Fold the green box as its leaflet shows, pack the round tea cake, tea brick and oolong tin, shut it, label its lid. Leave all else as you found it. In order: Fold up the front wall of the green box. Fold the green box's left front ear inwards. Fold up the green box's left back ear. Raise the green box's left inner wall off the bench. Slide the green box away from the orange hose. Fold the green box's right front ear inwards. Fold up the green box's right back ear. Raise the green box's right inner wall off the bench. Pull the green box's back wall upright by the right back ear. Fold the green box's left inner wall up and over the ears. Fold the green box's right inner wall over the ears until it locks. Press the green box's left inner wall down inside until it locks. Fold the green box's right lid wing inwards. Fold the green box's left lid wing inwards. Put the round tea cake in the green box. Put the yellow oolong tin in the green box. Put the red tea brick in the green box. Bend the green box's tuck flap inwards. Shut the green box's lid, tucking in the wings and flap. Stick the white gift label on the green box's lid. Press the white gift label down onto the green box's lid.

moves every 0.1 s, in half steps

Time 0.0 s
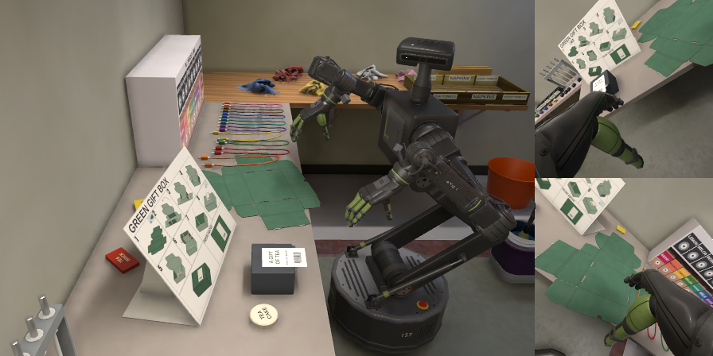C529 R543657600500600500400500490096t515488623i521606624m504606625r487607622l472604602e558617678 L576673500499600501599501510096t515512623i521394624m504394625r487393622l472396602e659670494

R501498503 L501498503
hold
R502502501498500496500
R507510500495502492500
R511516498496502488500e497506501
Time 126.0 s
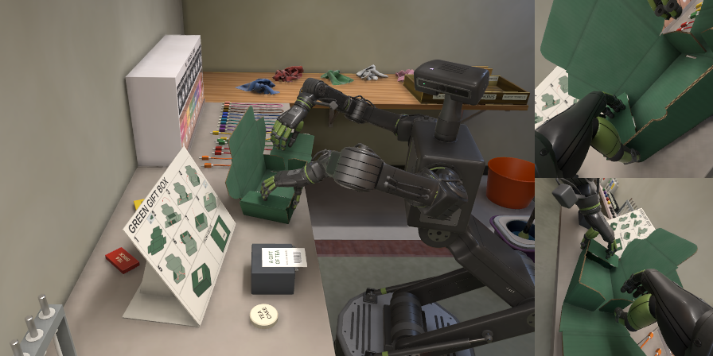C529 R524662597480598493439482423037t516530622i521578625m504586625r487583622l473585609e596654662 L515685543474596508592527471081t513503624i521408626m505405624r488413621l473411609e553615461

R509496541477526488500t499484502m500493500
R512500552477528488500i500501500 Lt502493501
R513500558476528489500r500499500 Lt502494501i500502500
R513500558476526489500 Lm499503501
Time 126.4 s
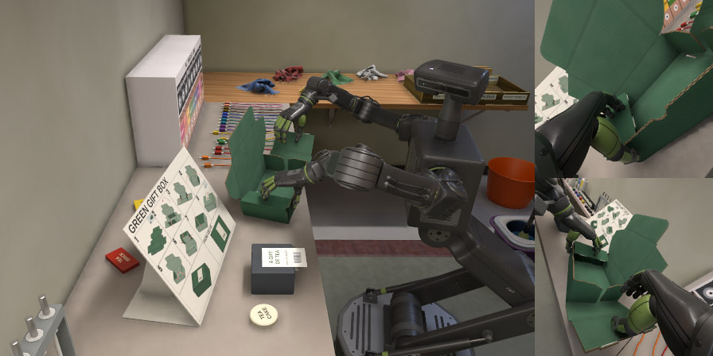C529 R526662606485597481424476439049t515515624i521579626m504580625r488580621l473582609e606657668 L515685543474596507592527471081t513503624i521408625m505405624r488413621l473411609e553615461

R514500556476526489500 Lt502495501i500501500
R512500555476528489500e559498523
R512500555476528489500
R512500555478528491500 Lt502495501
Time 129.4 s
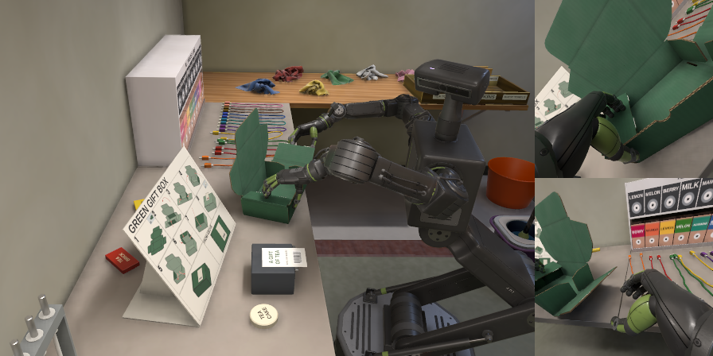C529 R540686637476567430403484518049t515515624i521579625m504579625r488580621l472582609e649655677 L516686546471596501591528469080t512502624i521410625m505405625r488412620l473411609e551614469

R497508498 L500522504t503495501i500499500
L497522501499498490500
Lt503495501
L496520495
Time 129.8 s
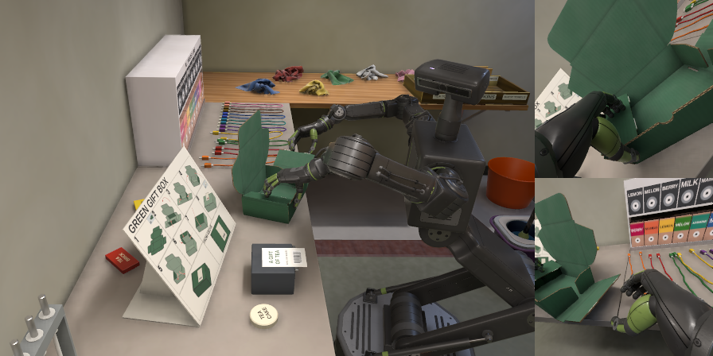C529 R540687637476567430403485519049t515515624i521579625m504579625r488580621l472582609e649655677 L516687548470595499591528469080t512503624i521410625m504406625r488412620l473411609e551613471

hold
Lt503494501
hold
hold
R494500498
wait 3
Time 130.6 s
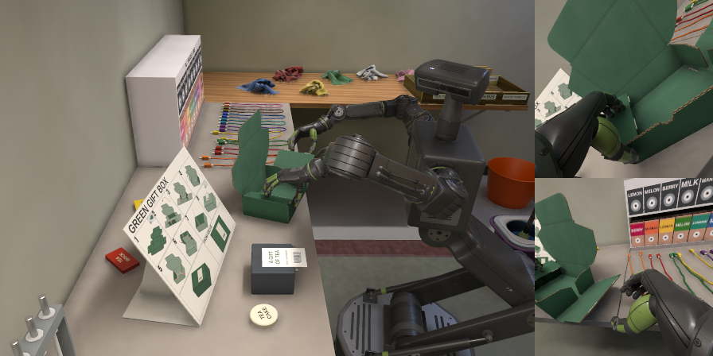C529 R539687637476567430403484519049t515515624i521579625m504579625r488580621l472582609e648656677 L516687548470595499591528469080t512503624i521410625m504406625r488412620l473411609e551613471

R489508476
R480516454
R476510445503498502500
R478496446507496507500
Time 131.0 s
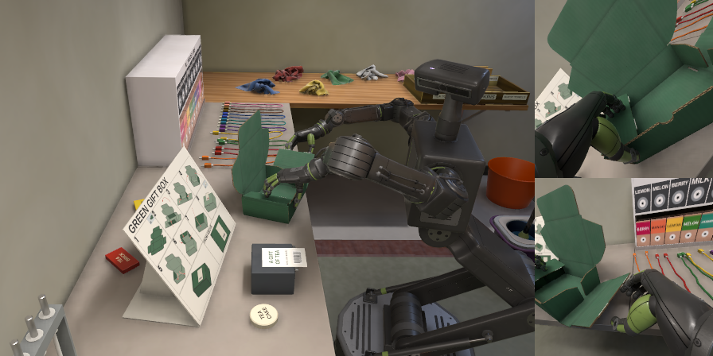C529 R536689627476568430403483517049t515515624i521579625m504579625r488580621l472582609e644659676 L516687548470595499591528469080t512503624i521410625m504406625r488412620l473411609e551613471

R479474451510492514500
R478456456514490519500e478502500
R481456459518486521500e477502499
R481466462518482523500e475506498 Lt503493501i500501500
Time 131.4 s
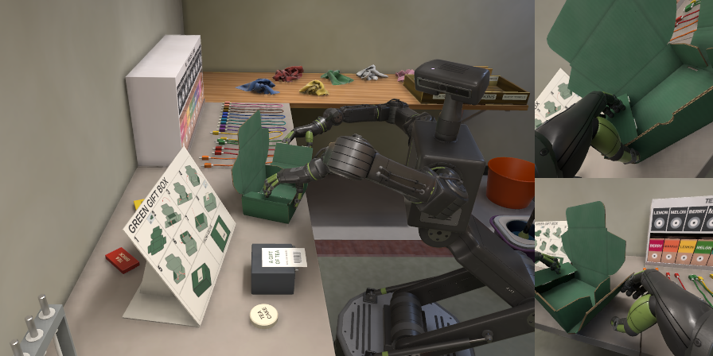C529 R532680618472571436406467505049t515515624i521579625m504579625r488580621l472582609e639660676 L516687547470595499591528469081t512504624i521410625m504406625r488412620l473411609e551613471

R480478468518480523500
R481482474517480522500
R481486474518478521500
R482488472518478521500 Lt503495501
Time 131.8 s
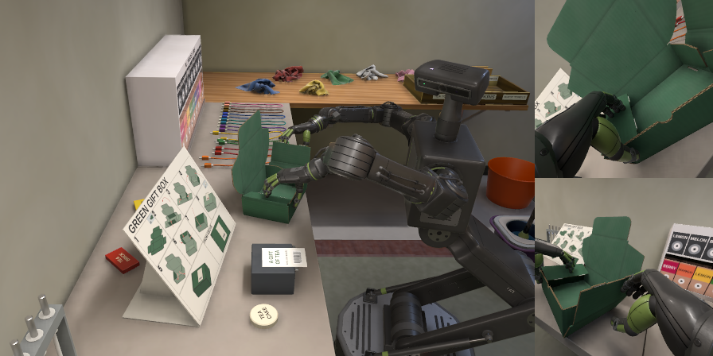C529 R529677613469575441414452485049t515515624i521579625m504579625r488580621l472582609e633664675 L516687548470595499591528469079t513502624i521410625m504406625r488412620l473411609e551613471

R480490471518478521500 Li500499500
R479492470518478521500 Lt503496500
R478494467520478520500
R478496464522478518500i500501500
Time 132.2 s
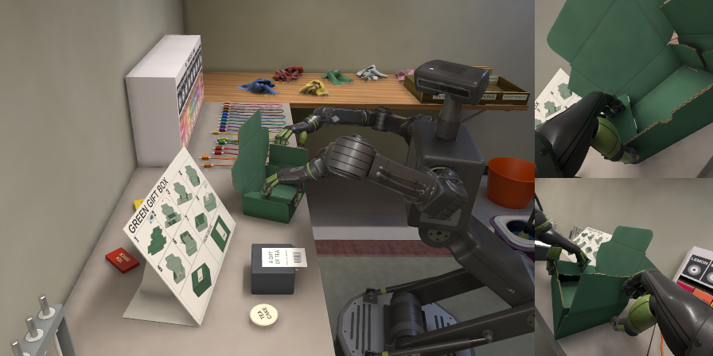C529 R525675606466578447427443463049t515515624i521579625m504579625r488580621l472582609e625668673 L516687548470595499591528469079t513502624i521410625m504406625r488412620l473411609e551613471

R476498459522478518500 Lt502497501
R475500458521480516500i501501500
R477504462523480517500
R480510468523478517500
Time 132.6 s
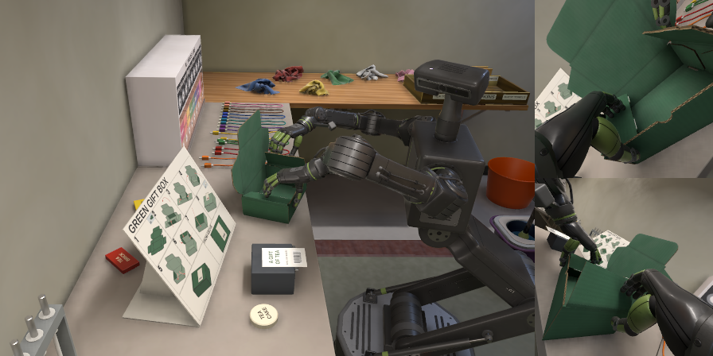C529 R520676598463581455442442443049t515514624i521579625m504579625r488580621l472582609e614671669 L516686548470595499591528469079t513502624i521410625m504406625r488412620l473411609e551613471

R481514474523480517500
R483516478522480518500 Li500499500
R484520480522480518500 L496520491
R484522480523478517500i500502500 L496520488
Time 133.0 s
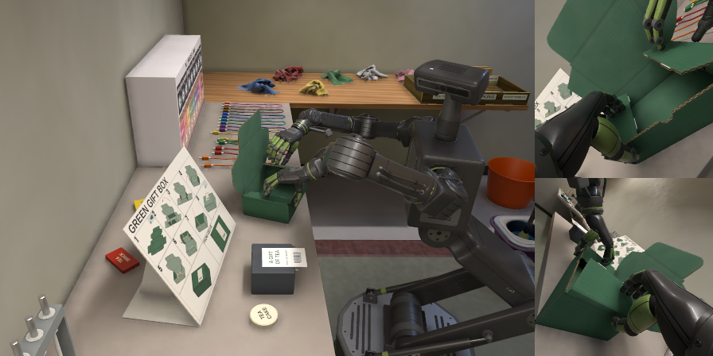C529 R517679594458582462461446426049t515514624i521579625m504579625r488580621l472582609e608674665 L516686547470595499591528468079t514502624i521409625m505406625r488412620l473411609e551613471

R485530483519478515500 L497520486
R487534487512480510500 L495520485t501496500i500501500
R491524492507486504500i500501501 Lt501495500
hold
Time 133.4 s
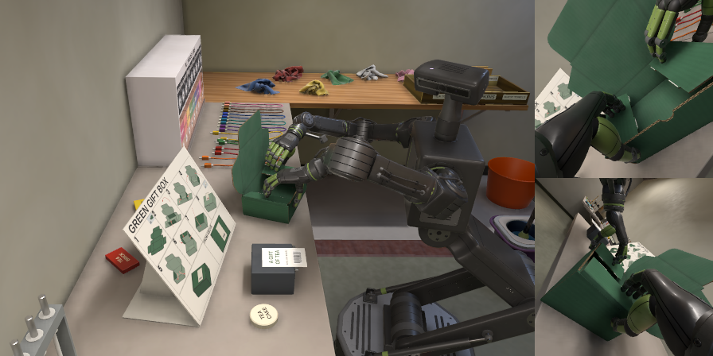C529 R515684593457582464474450417052t515513624i521581626m504579625r488580621l472582609e603677662 L516686547470596500590528468078t515501624i521410625m505406625r489412620l473411609e551614470

Lt500496501
Ri500499500 Lt500497501
R496504495t501502500
R497514498503502499500 Lt500498500i500499500
R497524501504502500500i500499499
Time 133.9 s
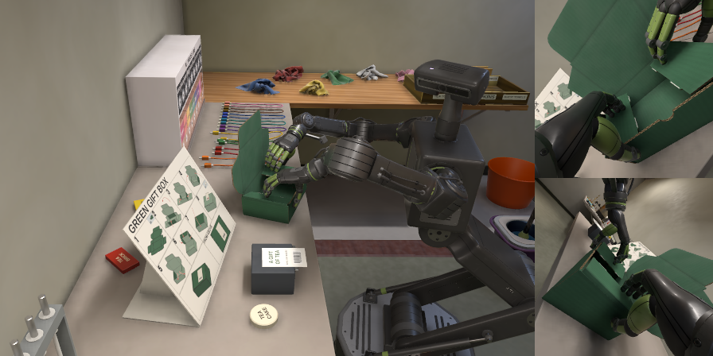C529 R515686593456583465474451417052t515513624i521581626m504579625r488580621l472582609e603677662 L516686547470596500590528468079t515501624i521409625m505406625r489412620l473411609e551614469

R496530502506500499500t501503500e507498504 Lt500497500
R496528502507502500500i500498500e505496503
R498522503516504501500
R500518504528504501500 Lt500498500
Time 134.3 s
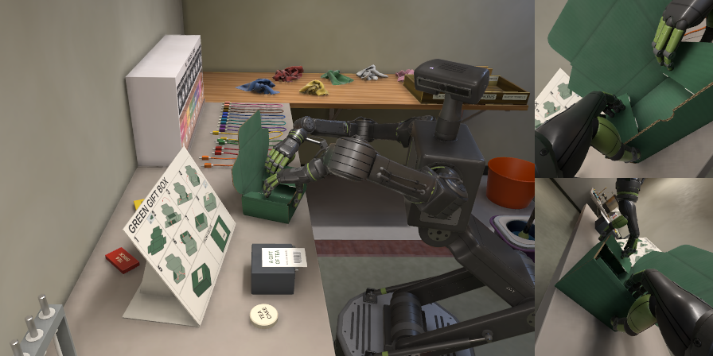C529 R515691594455586473473459413049t515516624i521580625m504579625r488580621l472582609e604676662 L516686547470596500590528468079t515501624i521409625m505406625r489412620l473411609e551614469

R501514506532506501500t500499500i500498500
R502512504532506501500t500505500i500499500m500495500r500495500l500495500
R500510500528504501500
R498508496521502501500i500501500m500495500r500495500l500495500
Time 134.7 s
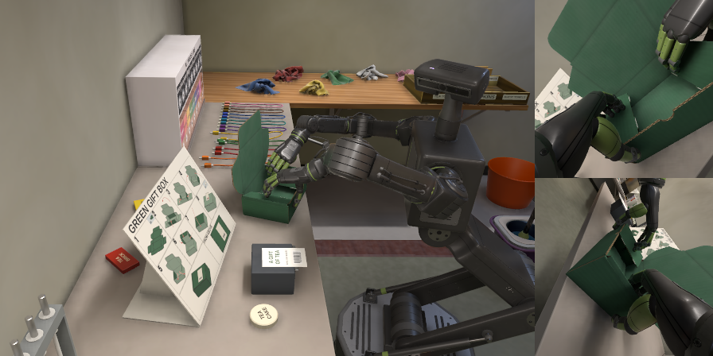C529 R516693595453588494471478407043t516519624i521580625m504576625r488576621l472578609e602672663 L516686547470596500590528468079t515501624i521409625m505406625r490412620l473411609e551614469

R497506493518502502500t499503500i500501500m500501500r500495500l500495500
R497506493519502500500t499503500i500501500r500495500l500495500
R497506493519500500500t500503500i500499500r500495500l500495500
R497506493518500502500t500503500i500499500r500495500l500495500
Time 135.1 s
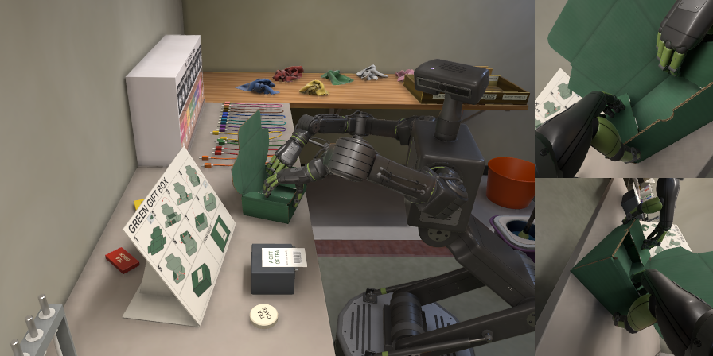C529 R516695595452588506470491405041t515522624i521581625m504577625r488570621l472572609e599670662 L516686547470595500590528468079t515502624i521409625m505406625r489412620l473411609e551614470

R498506496515502507500t500503500i500499500r500495500l500495500 Lm499502501
R499508497509502513500t500503500i501500500r500500501l500495500
R502510501506502513500t500499500i500499500r500505500l500502500
R502508501504500512500t501506499i500495500m500498500l500507500
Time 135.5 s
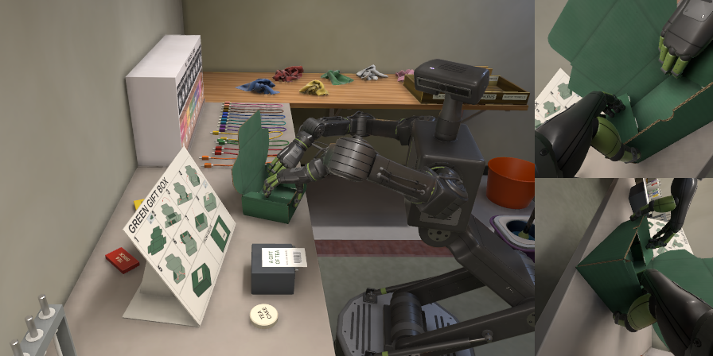C529 R516696595445582513470494405039t515524624i521581625m504577625r487571622l472569609e600670662 L516686547470595500590528468079t515501624i521409625m505406625r489412620l473411609e551614470

R500508500505500515500t501517495i500489499m500495499l500508500
R500508500506502513500t503528490i500483497m500492498
R499504502503502507500t502525490i500484497m500493498r500498499
R498502499t503523491i499483497m500491498r500496499l500497500
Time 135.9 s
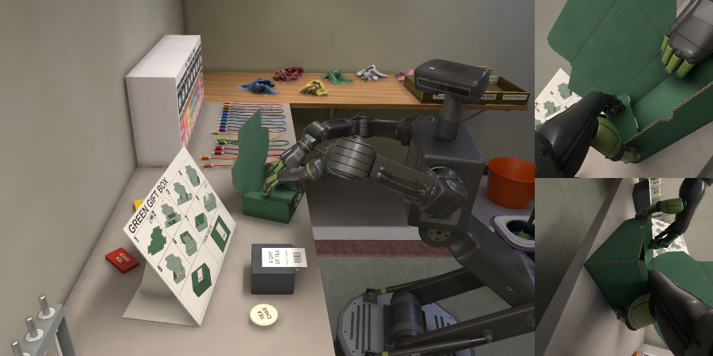C529 R516697596439578515469494405023t515535621i521575625m504572624r488572621l472575609e603672663 L516686547470595500590528468079t515501624i521409625m505406625r489412620l473411609e551614469

R498500499i499483497
R498500499t504521492r500497500
Rt505522491i499484496m500492498r500498500l500497500
Rt505523491i499484496r500498500
Ri499483496m500491498r500498500
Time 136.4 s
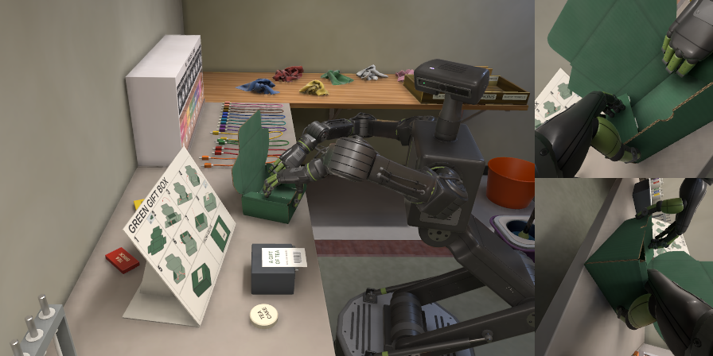C529 R516697596439578515469494405020t514536622i521573625m504571625r488568621l472571609e603672663 L516686547470595500590528468079t515501624i521409625m505406625r489412620l473411609e551614469

Rr500498500
R498502499501498503500
R497510501499500509500r500497500
R499520502498500515500
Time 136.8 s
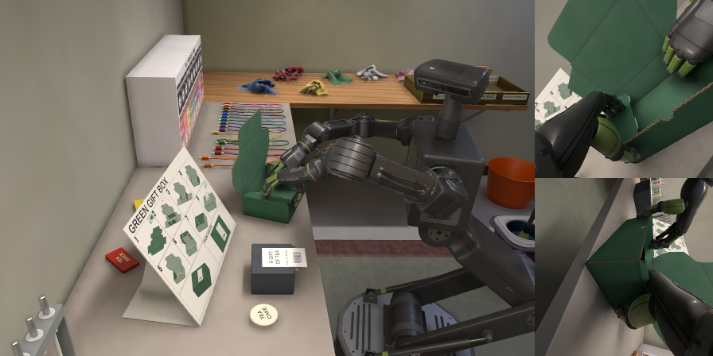C529 R516697596437576515469494405020t514536622i521572625m504570625r487567621l472570609e604672664 L516686547470595500590528468079t515501624i521409625m505406625r489412620l473411609e551614470

R500530504498500518500
R501540506501500517500t503524489
R502544504510498511500
R501546503517496506500
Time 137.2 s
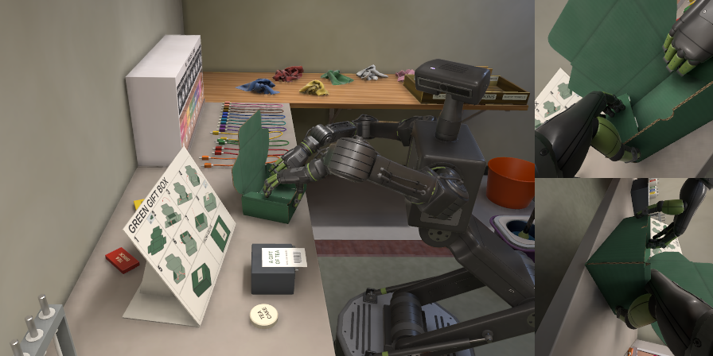C529 R516697596434573517468492406018t515536622i521570625m504568625r487566621l472570609e605674664 L516686547470596500590528468078t515501624i521409625m505405625r490411620l473411609e551614470

R500546500522496507500
R499546497523496508500t503523490r501500500
R499546497525496506500t503525489i500486496m501493498r500497499l500497500
R499546497526498504500
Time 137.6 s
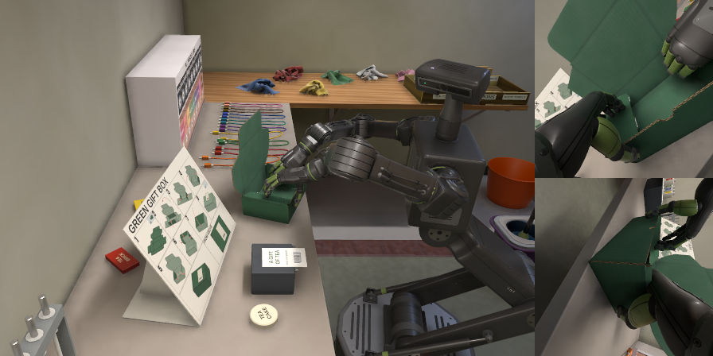C529 R516697596436573524469505405015t515537622i520569624m504566624r488565621l472570609e601672662 L516686547470596500590528468078t515501624i521409625m505405625r489411620l473411609e551614470

R499546494526498504500
R499544494524498503500e489508491
R498544496517498504500
hold
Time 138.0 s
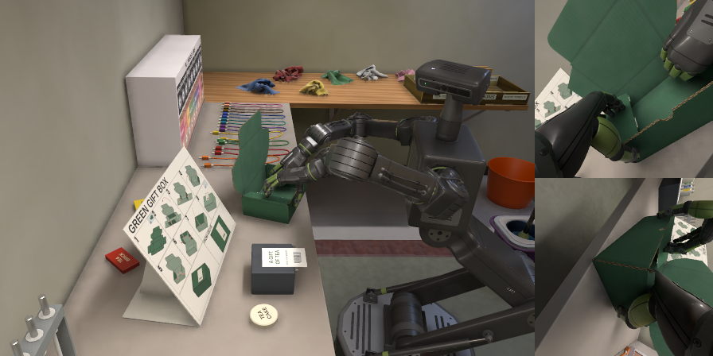C529 R516698596437570532470516406013t515537622i520566623m504564623r487562620l472568609e597670660 L517686547470596500590528468079t515501624i521409625m505405625r489411620l473411609e551614470

R499542497
hold
hold
R498534499497500505500
R500528500486500510500
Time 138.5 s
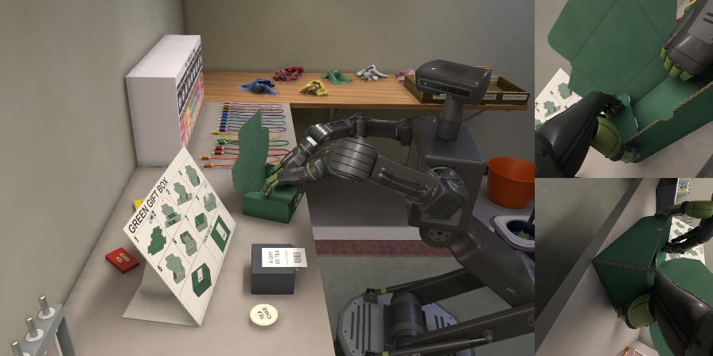C529 R516697596436571530469512406014t515536622i520566623m504564623r487562620l472567609e598671661 L516686547470596500590528468078t515501624i521409625m505405625r489411620l473411609e551614469

R499520502483500513500
R498514503480498513500
R498508503476494516500r500499500
R497502505476494516500
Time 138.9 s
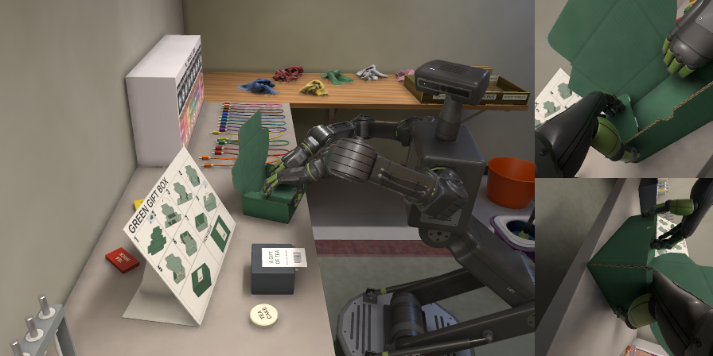C529 R516697596434572522466498406015t515535623i520566624m505564624r487562620l472567609e603673663 L516686547470596500590528468078t515501624i521409625m505406625r490411620l473411609e551614469

R497504505484492514500
hold
R498506503496492510500i500491498
hold
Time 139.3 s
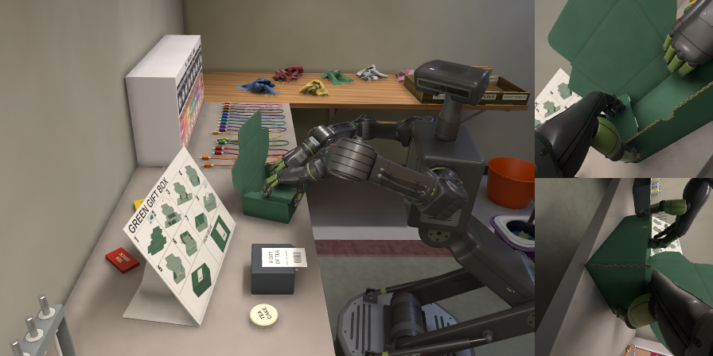C529 R516696596432571518466492406014t516535623i521565624m505564624r487562620l472567609e605674664 L516686547470596500590528468078t515501624i521409625m505406625r490411620l473411609e551614469

hold
hold
hold
R498514503
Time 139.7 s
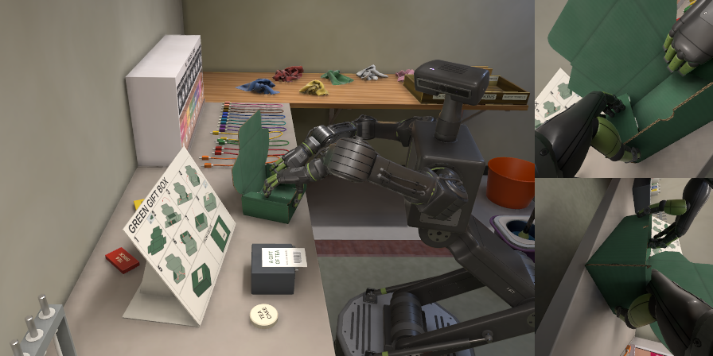C529 R516696596432571518466492406014t516535623i521564624m505564624r487562620l472567609e606674664 L516686547470596500590528468078t515501624i521409625m505406625r490411620l473411609e551614469

R499522502
R499528502t501527488
R499534502t503527488i499491497 L495522490
R499536502504490505500r500500501
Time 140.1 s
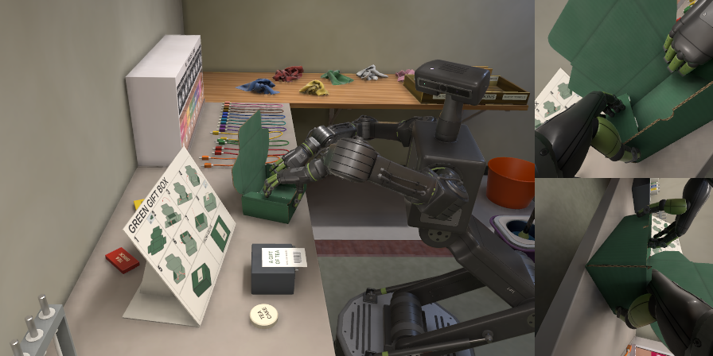C529 R516696596433572519465492407013t515535623i521563624m505563623r487562620l472567609e606675664 L517686547470596500590528468078t515501624i521409625m505405625r490411620l473411609e551614470

R497536501512490503500
R497536498517490504500r500501501
R496536495518490502500t504526488r500503500
R496536495518492502500i500494498
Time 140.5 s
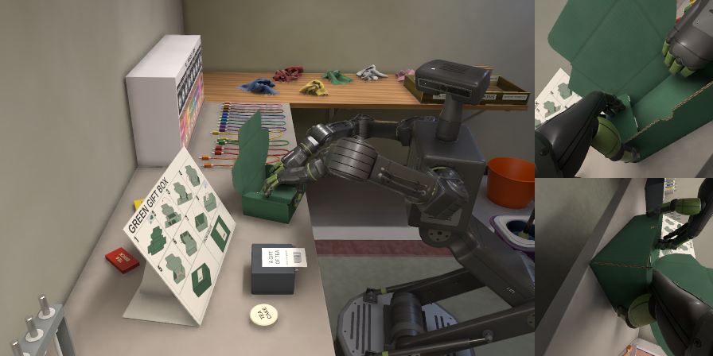C529 R517697596436572527467505406008t514537622i520560623m505561622r487564621l472567609e601673662 L517686547470595500590528468078t515501624i521409625m505405625r489411620l473411609e551614470

R495534492519492503500i500495498
R495534490521492501500t504527488i500492498m500497500r500497499l501497500
R495534490519494500500
R495534490514496504500
